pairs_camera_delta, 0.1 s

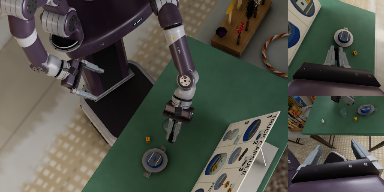R -174 -43 1704, 80 34 49, -22 93 -28, 94. L 100 144 1672, -22 91 34, -91 -32 27, 14. Camera 1614, -8 -47 -88

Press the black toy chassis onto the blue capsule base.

R: position x=+0 y=+0 z=+0 rotation rx=+0.0 ry=+0.0 rz=-0.1 | L: position x=-30 y=+18 z=-5 rotation rx=-1.6 ry=+1.9 rz=+7.8 grip=-14
